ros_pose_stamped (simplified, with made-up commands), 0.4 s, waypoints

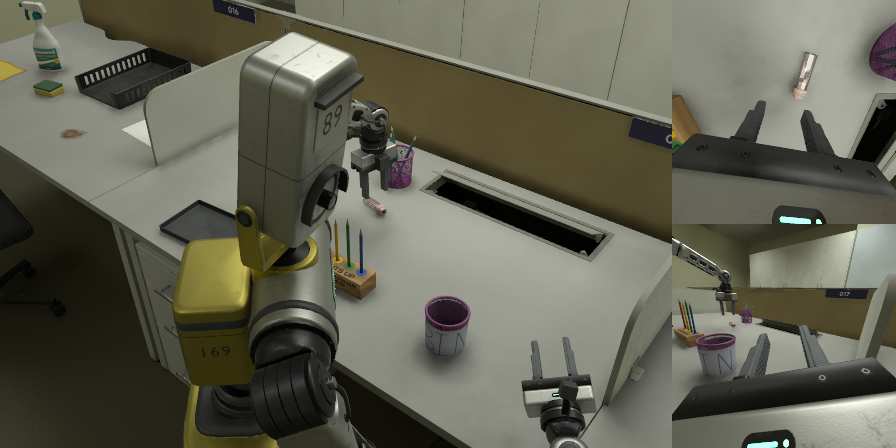R 492 24 157, 14 97 18, 94 -19 28, 42. L 240 653 95, 2 -3 -100, 85 53 0, 50. Base. Camera 102 -787 1053, 2 81 -59, 100 -5 -4
right_pose: {position: {x: 0.4920, y: 0.0241, z: 0.1570}, orientation: {x: -0.418, y: -0.484, z: -0.649, w: 0.413}}
right_gripper: {position: 0.0421}
left_pose: {position: {x: 0.2397, y: 0.6527, z: 0.0953}, orientation: {x: 0.483, y: 0.875, z: -0.008, w: 0.017}}
left_gripper: {position: 0.0501}
base: {forward: 0.0000, left: 0.0000, turn_left: 0.000}

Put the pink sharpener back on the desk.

right_pose: {position: {x: 0.4918, y: 0.0240, z: 0.1572}, orientation: {x: -0.418, y: -0.484, z: -0.648, w: 0.413}}
left_pose: {position: {x: 0.2170, y: 0.6303, z: 0.1214}, orientation: {x: 0.484, y: 0.875, z: -0.010, w: 0.018}}
base: {forward: -0.0001, left: 0.0000, turn_left: 0.000}
